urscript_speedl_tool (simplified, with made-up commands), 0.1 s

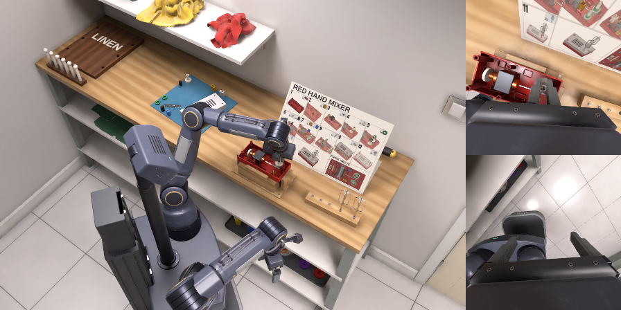R 89 1417 652, 0 100 0, 29 0 -96, 110. L 147 1365 1056, 10 96 28, 94 0 -35, 12. Base. Camera 1484, -2 79 62, 100 2 0

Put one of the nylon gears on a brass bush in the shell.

right: speedl(in_tool([0.000, 0.000, 0.000, 0.00, 0.00, 0.00]), a=5)
right: rq_move(0)
left: speedl(in_tool([0.000, 0.000, 0.000, 0.00, 0.00, 0.00]), a=5)
left: rq_move(193)
set_base([0.000, 0.000, 0.00])
